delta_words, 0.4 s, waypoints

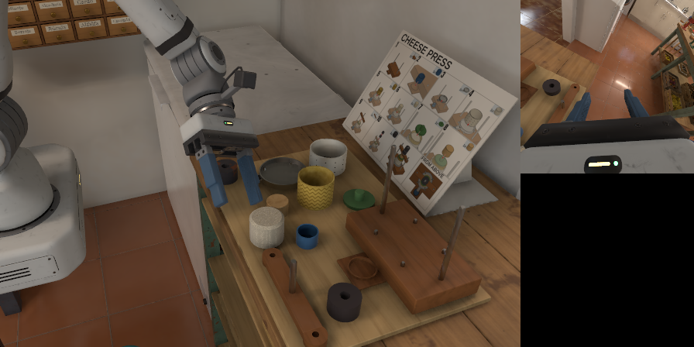R -36 430 543, 28 59 -76, -67 -44 -59, 61. Camera 694, -1 58 81, 100 1 0

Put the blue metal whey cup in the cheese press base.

R right 64 down 65 away 56 tipaway 14 ccw 25 tipleft 9
